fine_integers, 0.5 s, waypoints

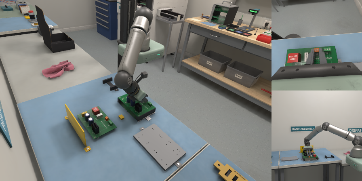R 489 -338 910, 1 64 -77, 100 -1 0, 14. Base. Camera 989 -850 1485, -60 54 -59, 62 78 7
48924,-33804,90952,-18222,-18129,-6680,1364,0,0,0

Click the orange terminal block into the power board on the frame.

48930,-33667,90120,-18232,-18133,-6683,0,18,-5,1
